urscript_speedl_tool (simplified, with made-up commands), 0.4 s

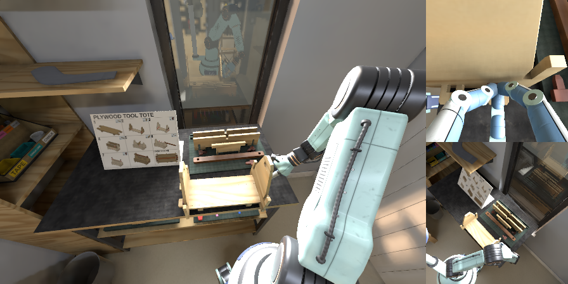R 235 627 379, -67 74 -6, 29 33 90, 0, tips 0 -6 147, 7 3 147, -6 4 148. Base. Camera 696, 0 72 70, 100 0 0

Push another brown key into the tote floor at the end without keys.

speedl(in_tool([0.014, -0.002, -0.058, 0.00, -0.01, -0.04]), a=5)
rq_move(215)
set_thumb([0.000, -0.060, 0.007])
set_index([0.053, 0.030, 0.009])
set_middle([-0.058, 0.031, 0.010])
set_base([0.000, 0.000, 0.000])
